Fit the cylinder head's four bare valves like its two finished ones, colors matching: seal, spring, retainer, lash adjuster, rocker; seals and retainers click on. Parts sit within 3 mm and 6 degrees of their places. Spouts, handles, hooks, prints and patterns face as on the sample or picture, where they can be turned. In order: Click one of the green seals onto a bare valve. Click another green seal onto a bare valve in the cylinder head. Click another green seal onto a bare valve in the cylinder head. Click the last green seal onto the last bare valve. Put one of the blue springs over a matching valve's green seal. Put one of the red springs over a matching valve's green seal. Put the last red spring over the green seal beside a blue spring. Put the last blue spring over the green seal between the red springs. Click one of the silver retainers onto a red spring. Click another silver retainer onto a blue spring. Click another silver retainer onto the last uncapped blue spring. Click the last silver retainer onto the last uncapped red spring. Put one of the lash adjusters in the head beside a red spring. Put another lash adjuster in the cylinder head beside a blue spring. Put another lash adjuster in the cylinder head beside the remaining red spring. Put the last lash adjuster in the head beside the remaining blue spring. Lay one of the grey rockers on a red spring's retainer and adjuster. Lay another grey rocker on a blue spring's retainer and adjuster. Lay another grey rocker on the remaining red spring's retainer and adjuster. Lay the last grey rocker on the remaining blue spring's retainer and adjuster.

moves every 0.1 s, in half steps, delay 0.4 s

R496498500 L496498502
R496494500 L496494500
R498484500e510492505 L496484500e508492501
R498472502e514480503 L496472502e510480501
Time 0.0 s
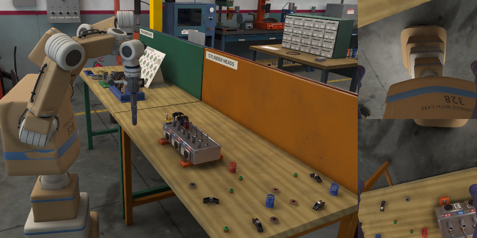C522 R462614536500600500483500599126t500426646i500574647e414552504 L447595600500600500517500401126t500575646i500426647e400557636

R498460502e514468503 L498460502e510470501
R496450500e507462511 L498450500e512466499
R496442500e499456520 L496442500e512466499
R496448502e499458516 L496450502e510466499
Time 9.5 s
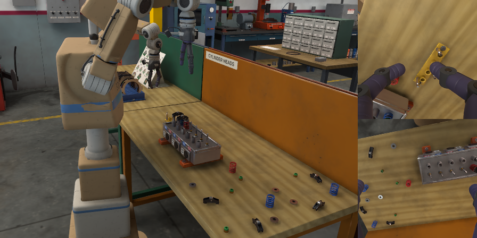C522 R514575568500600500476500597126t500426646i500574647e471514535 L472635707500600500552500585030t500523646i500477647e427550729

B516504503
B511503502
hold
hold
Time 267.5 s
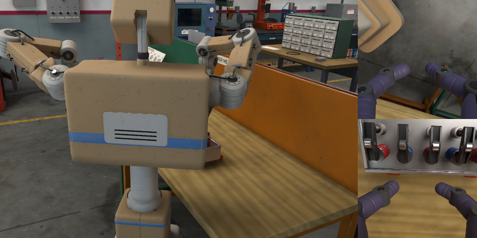C522 R538635605498600501456499590044t500469646i500530647e572550563 L393642581500600500422500563018t500518646i500483646e349556555

R586480438
R588482438e559500434
R580488443e544492437
R567492450e534494446
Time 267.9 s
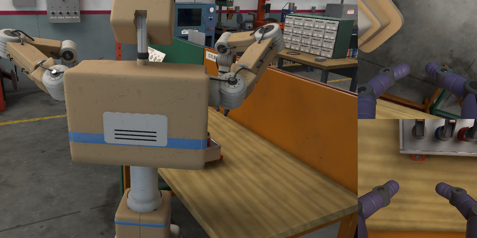C522 R557629592499600501456499590045t500469646i500530647e589546549 L393642581500600500422500563018t500518646i500483646e349556555

R544494465
R519496483
hold
hold
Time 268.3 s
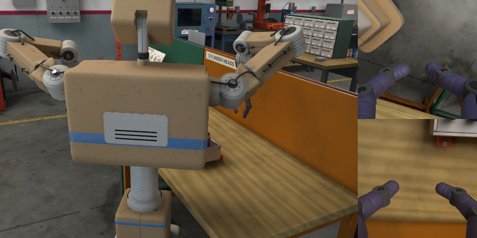C522 R574627580499600500456499590045t500469646i500530647e600545534 L393642581500600500422500563018t500518646i500483646e349556555

hold
hold
hold
R498496498
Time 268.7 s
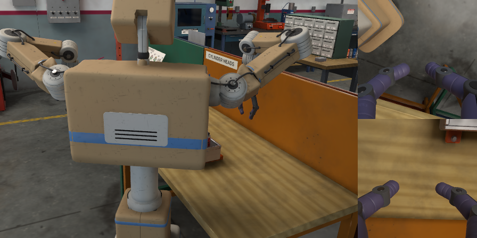C522 R576627579499600500456500590045t500469646i500530647e602546532 L393642581500600500422500563018t500518646i500483646e350556555

hold
hold
R498498498
hold
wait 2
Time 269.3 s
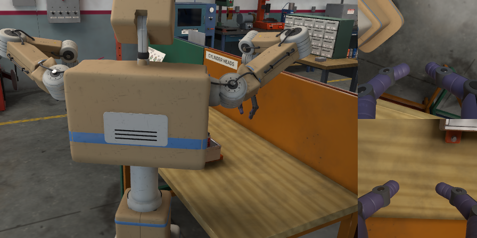C522 R576627579499600500456500590045t500469646i500530647e602545532 L393642581500600500422500563018t500518646i500483646e350556555

hold
hold
hold
hold
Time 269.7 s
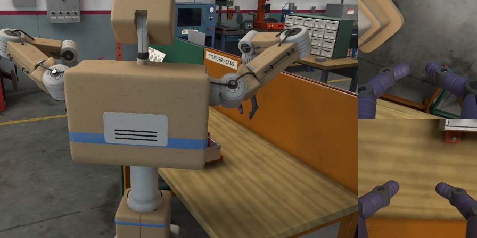C522 R576627579499600500456500590045t500469646i500530647e601545533 L393642581500600500422500563018t500518646i500483646e349556555

hold
hold
hold
hold
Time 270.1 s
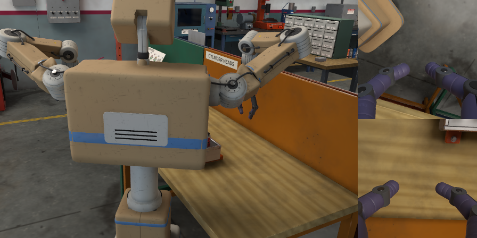C522 R576627579499600500456500590045t500469646i500530647e601545533 L393642581500600500422500563018t500518646i500483646e349556555

done
